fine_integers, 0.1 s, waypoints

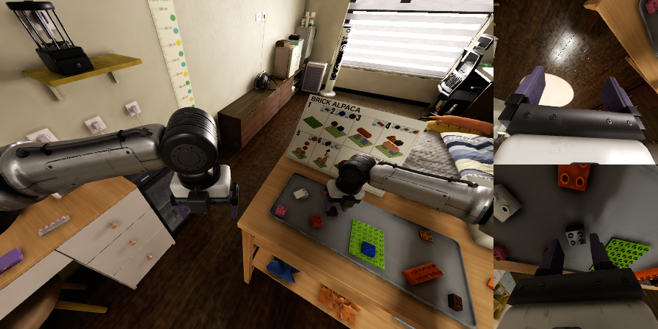R 575 -309 55, -1 0 -100, -7 -100 0, 45. L 442 78 252, 0 0 -100, 0 -100 0, 94. Base. Camera 242 0 571, 72 0 -69, 0 -100 0
57499,-30870,5471,-31386,1165,92,4532,44229,7787,25228,-31403,-4,-12,9400,0,0,0

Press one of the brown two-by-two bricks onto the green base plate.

57444,-30915,5208,-31389,1127,-17,4532,44204,7756,25218,-31413,-5,-6,9400,-18,30,-3
